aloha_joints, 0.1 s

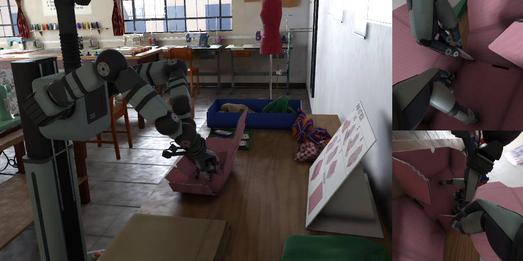R joints 123 5 2 87 -33 -16 -74, 568 -104 55, 23 -3 -97, 16 99 0, 0, tips 11 37 104, 14 45 106, 5 37 54, -8 34 49. L joints 103 6 59 89 44 20 -27, 547 -26 11, 0 0 -100, -95 32 0, 61, tips 12 11 102, 14 -90 103, 5 -36 63, -9 -34 56. Torso joints 650. Base. Camera 870 -1232 577, -27 92 -29, 96 28 -4
[1.791, 0.110, 1.033, 1.546, 0.771, 0.345, -0.477, 0.76, 0.012, 0.011, 0.102, 0.014, -0.090, 0.103, 0.005, -0.036, 0.063, -0.009, -0.034, 0.056, 2.142, 0.093, 0.030, 1.516, -0.579, -0.286, -1.297, 0.00, 0.011, 0.037, 0.104, 0.014, 0.045, 0.106, 0.005, 0.037, 0.054, -0.008, 0.034, 0.049, 0.650, 0.000, 0.000, 0.000]

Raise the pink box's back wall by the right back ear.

[1.774, 0.108, 1.020, 1.532, 0.757, 0.350, -0.489, 0.58, 0.014, 0.005, 0.104, 0.012, -0.088, 0.103, 0.005, -0.036, 0.063, -0.009, -0.034, 0.056, 2.113, 0.090, 0.026, 1.523, -0.579, -0.271, -1.309, 0.00, 0.018, 0.065, 0.088, 0.021, 0.014, 0.086, 0.005, 0.037, 0.053, -0.008, 0.034, 0.048, 0.649, 0.000, 0.000, 0.001]
